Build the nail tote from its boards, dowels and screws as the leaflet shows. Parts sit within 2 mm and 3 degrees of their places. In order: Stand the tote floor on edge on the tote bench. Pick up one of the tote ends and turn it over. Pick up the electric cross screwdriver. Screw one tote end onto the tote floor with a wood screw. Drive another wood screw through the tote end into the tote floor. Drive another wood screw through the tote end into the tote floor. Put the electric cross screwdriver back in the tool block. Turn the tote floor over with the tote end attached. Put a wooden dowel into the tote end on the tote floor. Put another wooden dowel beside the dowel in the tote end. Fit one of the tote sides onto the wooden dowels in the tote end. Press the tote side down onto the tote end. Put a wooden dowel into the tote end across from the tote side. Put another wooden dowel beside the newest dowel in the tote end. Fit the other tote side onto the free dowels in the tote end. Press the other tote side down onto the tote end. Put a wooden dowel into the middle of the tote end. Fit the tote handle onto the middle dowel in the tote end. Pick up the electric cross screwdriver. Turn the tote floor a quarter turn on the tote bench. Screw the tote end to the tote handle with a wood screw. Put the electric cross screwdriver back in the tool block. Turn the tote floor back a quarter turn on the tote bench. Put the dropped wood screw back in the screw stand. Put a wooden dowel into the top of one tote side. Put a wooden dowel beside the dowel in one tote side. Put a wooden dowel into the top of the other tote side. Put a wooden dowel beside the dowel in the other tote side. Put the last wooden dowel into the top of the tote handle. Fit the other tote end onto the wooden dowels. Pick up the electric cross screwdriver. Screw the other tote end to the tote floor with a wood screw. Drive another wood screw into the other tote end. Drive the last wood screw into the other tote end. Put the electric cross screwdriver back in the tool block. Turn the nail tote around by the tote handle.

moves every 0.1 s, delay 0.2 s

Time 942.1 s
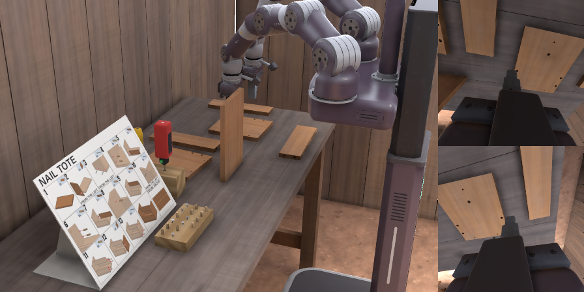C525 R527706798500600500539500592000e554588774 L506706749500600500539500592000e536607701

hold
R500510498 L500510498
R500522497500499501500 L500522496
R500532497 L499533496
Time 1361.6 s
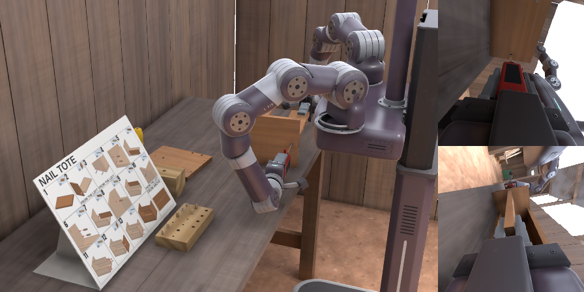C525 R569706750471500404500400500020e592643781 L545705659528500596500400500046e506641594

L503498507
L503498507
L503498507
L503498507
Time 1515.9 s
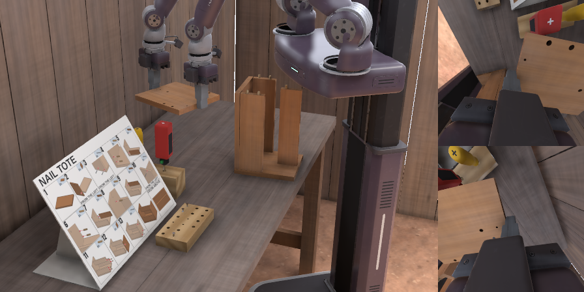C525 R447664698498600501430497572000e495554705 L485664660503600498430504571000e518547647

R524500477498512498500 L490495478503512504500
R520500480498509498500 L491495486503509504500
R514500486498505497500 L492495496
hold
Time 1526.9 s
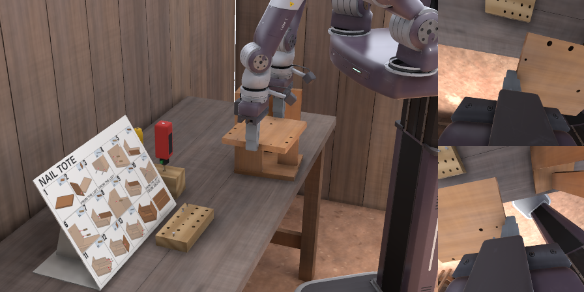C525 R539664641502600503537496593000e565549671 L519664592499600498537502593000e559548605

hold
hold
hold
hold
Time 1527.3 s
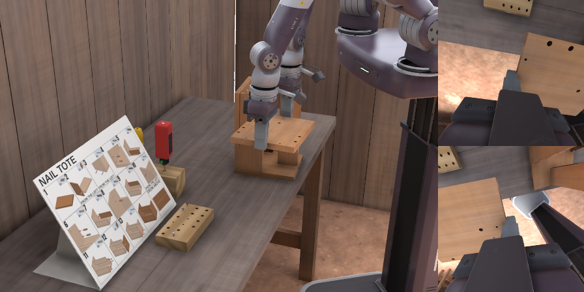C525 R544664641501600503537497593000e567550671 L523663592498600498537502593000e561549605

hold
hold
hold
hold
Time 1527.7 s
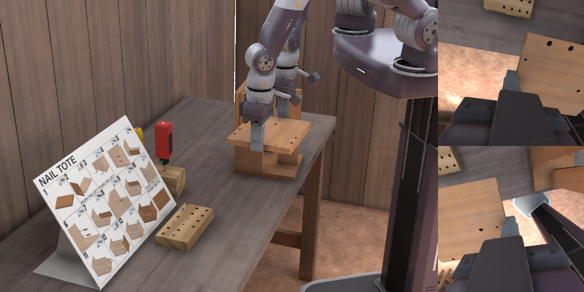C525 R543664641502600503537497593000e567549671 L522664592499600498537502593000e561548605

hold
hold
hold
hold
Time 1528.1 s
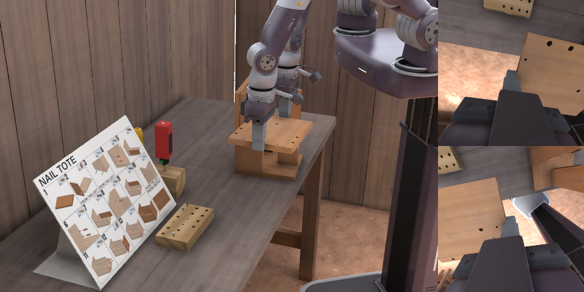C525 R543664641502600503537497593000e567549671 L522664592499600498537502593000e561549605

hold
R495499492e499503500 L506503507e499504501
R495504492e499508500 L505509507e499510501
R495510493e500514501 L506515507e500516501
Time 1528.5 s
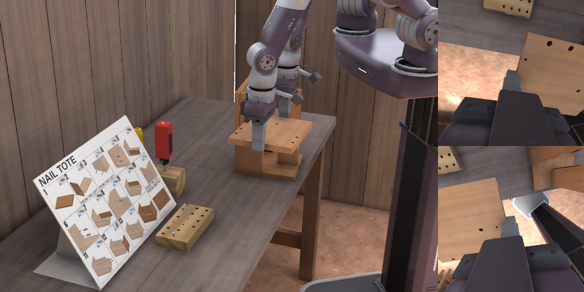C525 R543664641502600503537497593000e567550671 L522664592499600498537502593000e561549605

R496515493e500519501 L506519508e500520501
R496520493e499523500 L506524508e499524501
R496524492e498526498 L506528507e497527500
R496523492e498525499 L506527507e497526500
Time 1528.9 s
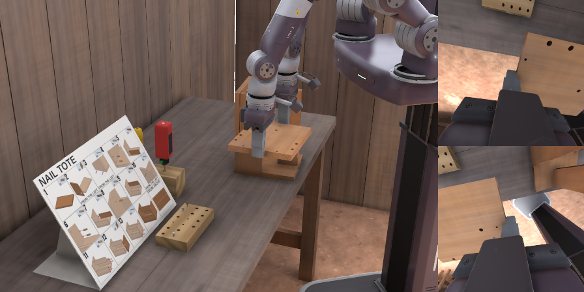C525 R543671641502600503537497593000e566558671 L522671592499600498537502593000e561557605

R496518492e500521500 L506522507e499522501
R496515492e500520501 L506520507e500521501
R496516493e500520501 L506520507e500521501
R496518493e499521500 L506521508e499523501
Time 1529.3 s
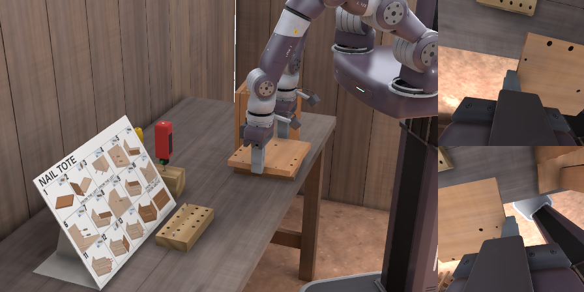C525 R543682641502600503537496593000e566568671 L522682592499600498537502593000e560567605

R495518492e499522500 L506522507e499523501
R495516492e500520501 L506521507e500522501
R495516492e500520501 L506521507e500522501
R496517492e500521500 L506521508e500522501
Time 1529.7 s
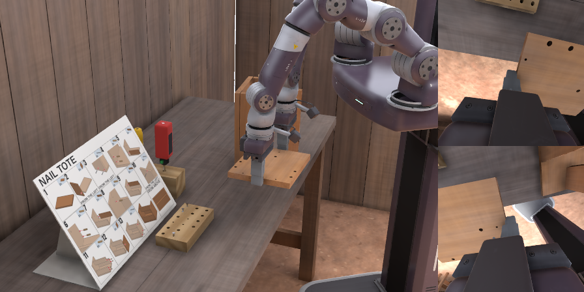C525 R543691641502600503537496593000e566577671 L522691592499600498537502593000e561576605

R496519492e500522500 L506523507e499523501
R496518492e500521500 L506522507e499522501
R495516492e500520501 L506520507e500521501
R495516492e500520501 L505520507e500521501
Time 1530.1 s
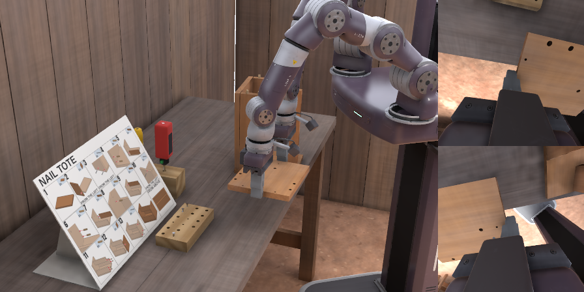C525 R543700641502600503537497593000e566586671 L522700592499600498537502593000e560585605

R495517492e500521500 L506521508e500522501
R496517492e500521500 L506521508e500522501
R496515492e501519501 L506519507e501521501
R495510492e501516503 L506515507e502518501
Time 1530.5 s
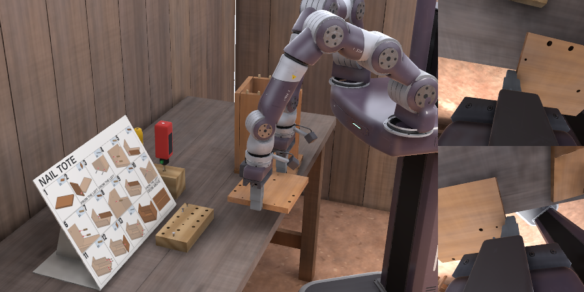C525 R543709641502600503537496593000e566595671 L522709592499600498537502593000e561594605

R495505492e501510502 L506509507e501511501
hold
hold
hold
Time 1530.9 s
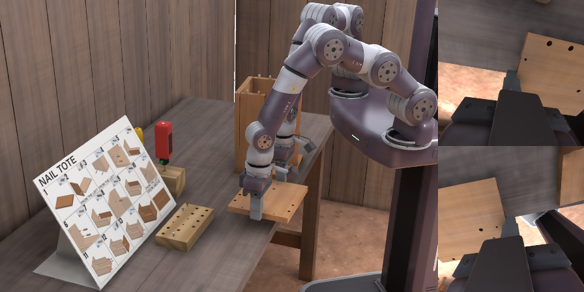C525 R543715641502600503537497593000e567600671 L522714592499600498537502593000e561599605

hold
R497495485 L508501502
R498496479497499501500 L511503496502499498500
R498506480 L511513497
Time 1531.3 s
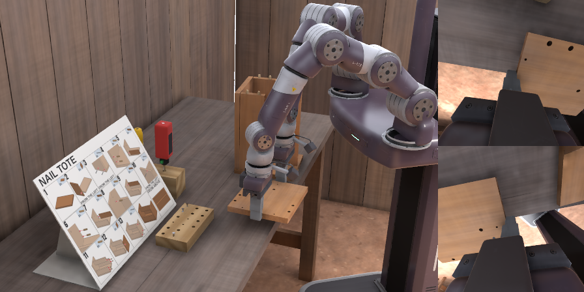C525 R543715640502600503537496593000e567600671 L522714591499600498537502593000e561599604

R497517484 L509524502
R495520488 L507526506
R494516490 L507521507
R495510491 L507514508
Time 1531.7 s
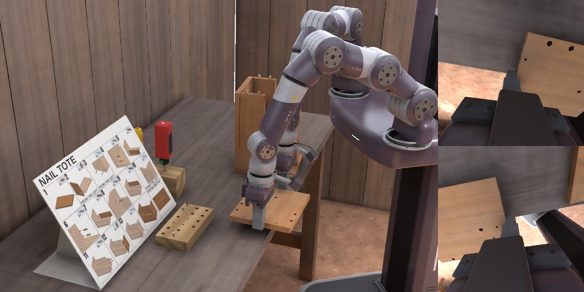C525 R544722637503600504536495593000e565606667 L524722588499600498536503593000e559604602

R496504491 L507509508
R496502490 L507507508
R495502490 L506506508
R494500491 L506505508
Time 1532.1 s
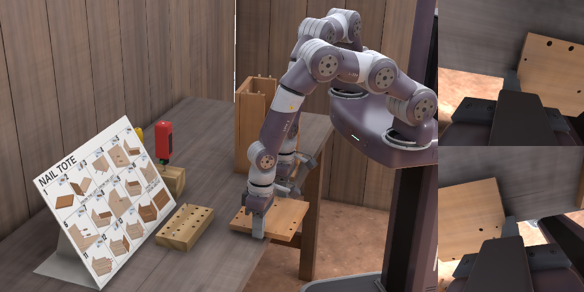C525 R544726637503600504536496593000e564610665 L524727588499600498536502593000e557608601

R494499491 L507504508
L507503508
hold
hold
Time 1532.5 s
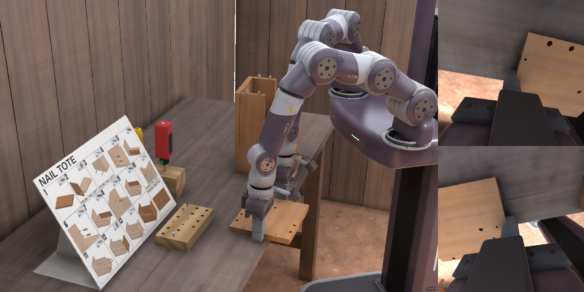C525 R544727637502600504536496593000e564610665 L524728588498600498536503593000e557609601

R497497495 L504501504
R500498499 L502501499
R503498504 L500500494
R506497509 L497498491
R505493508 L497493493
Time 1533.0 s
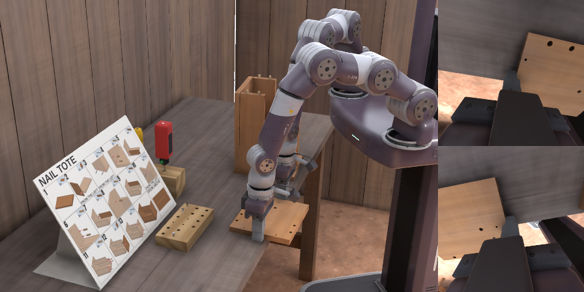C525 R544727637501600501536498593000e565609666 L524728587500600499536501593000e557610599

R502490504 L499490498
R501492502 L501491500
hold
hold
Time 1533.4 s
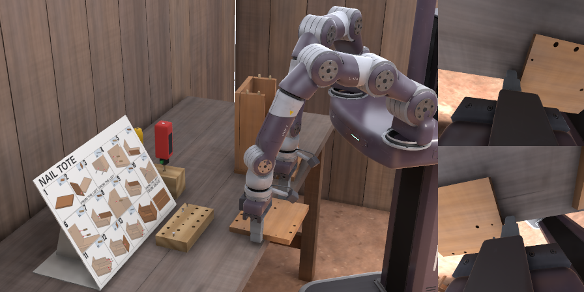C525 R545725639501600500536499593000e566606668 L523726585500600500536500593000e558609599

hold
hold
L500499502
R500500502 L500499503
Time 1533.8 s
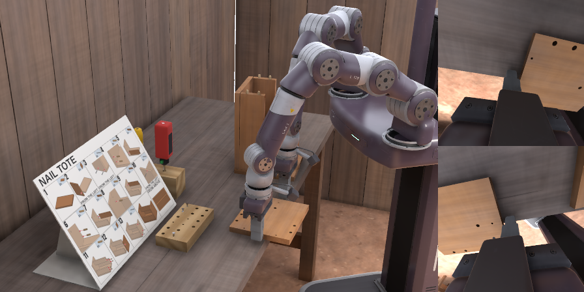C525 R545724639501600501536499593000e566606668 L523725584500600500536500593000e558609598

hold
hold
L500498501
hold
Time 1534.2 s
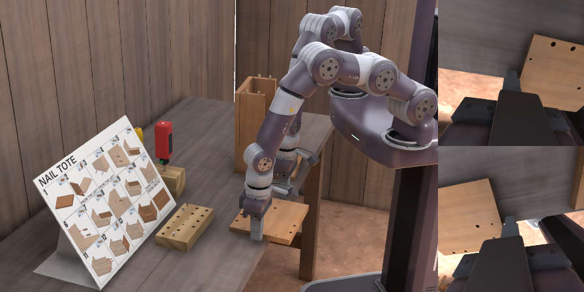C525 R545725640501600501536499593000e565606668 L523726585500600500536500593000e558609599

R501498501
R500494501499500500500 L501497500
R498489500498502501510 L501495500
R494485498495505504507 L501494500
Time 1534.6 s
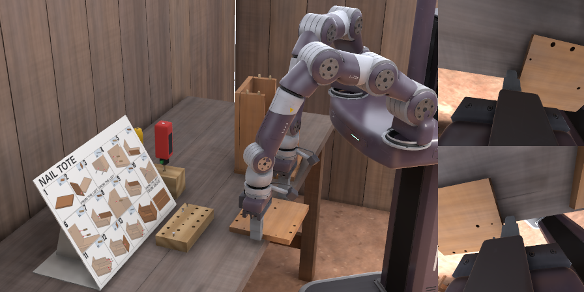C525 R545724640501600500536499593000e566606668 L522725585500600500536500593000e558608599

R490484497492509506500 L501494500
R486487495488513508508 L501494498
R484490493485515510516 L501493496
R485491490482516510500 L501492494
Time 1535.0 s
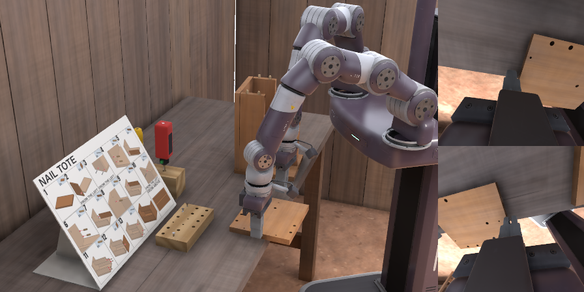C525 R541718638493599489547513587011e567601672 L523723584500600500536500593000e559607599

R488490490481516510508e516505521 L502491492e501498498
R491489491482514509500e527517532 L502492491e501498497
R494489491483512508500 L502493492
R494490491483512509509 L501493490
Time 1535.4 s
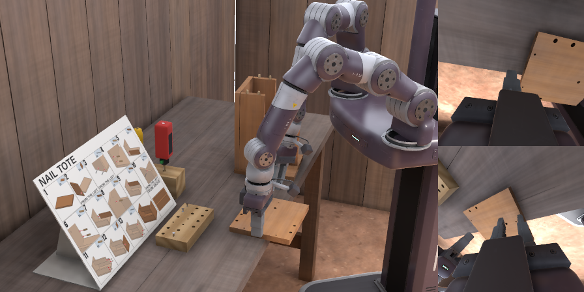C525 R535714633475591468561540568028e573603681 L523720581500600500536500593000e560605597

R493491493483513511500e516513513 L501493486
R489492495484513513508e505505498 L502494483
R484493497486514516500e497504486 L502495482e501498494
R480494500488514519504e495508479 L502495483e504503492
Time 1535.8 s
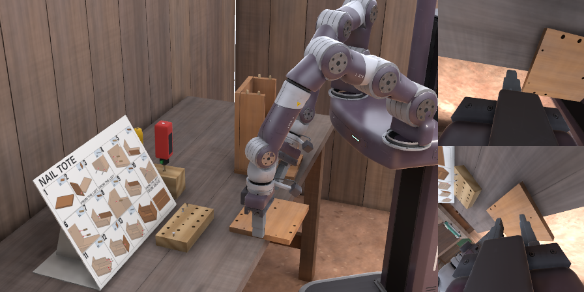C525 R531710630455576454563564544045e581608688 L523717575500600500536500593000e561604594

R477493502491514521500e493513475 L502495484e504504493
R475491502493513523500e494519475 L502495485e503503493
R475489501494513524500 L501496486e502502493
R476488500494512524500 L502497487e501503493
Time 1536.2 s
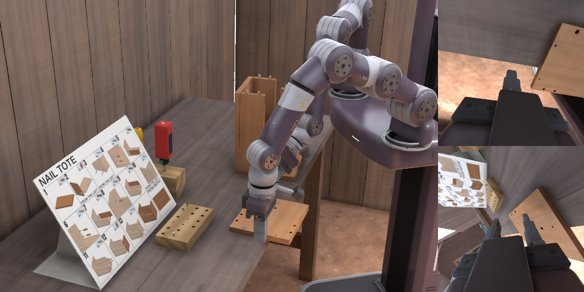C525 R521707629427552455548585522049e578613679 L524716568500600500536500593000e563605590

R478487500494512524500 L501496488e501502494
R481487500494512523500 L501497491e501503495
R484488500494511522500 L501498494e501503496
R488490500495509518500 L502498496e501502497
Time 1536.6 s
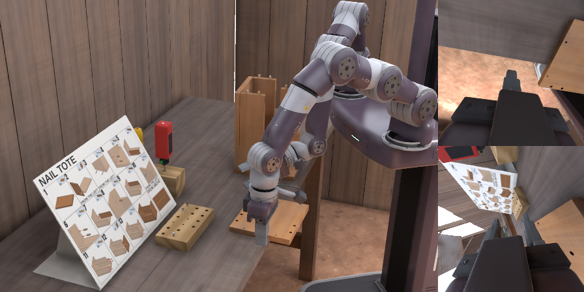C525 R512702629408521466520598507049e578626671 L524715563500600500536500593000e564605587

R493493501497507513500 L501497496
R497495501498504507500 L501497497
hold
R500499501500500501500
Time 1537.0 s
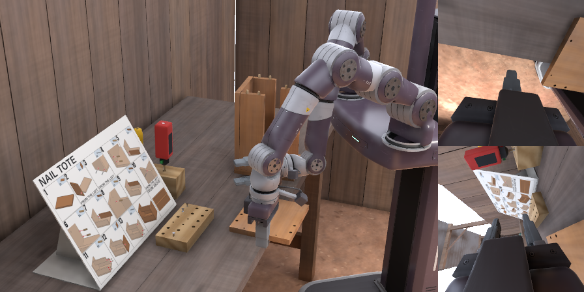C525 R508699628403501475501600500049e577635667 L525715561500600500536500593000e565606587

hold
hold
B499503497
B496512489
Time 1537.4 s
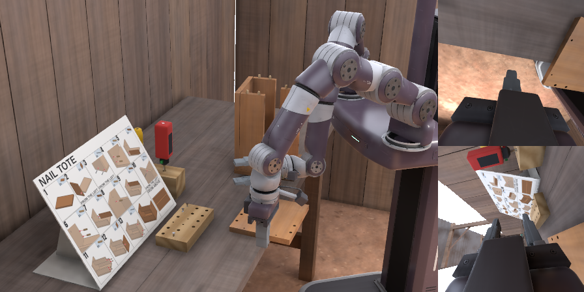C525 R508699628403500475500600500049e577636667 L525715561500600500536500593000e565606586

B491526478
B486539467
B483549458
B482557451
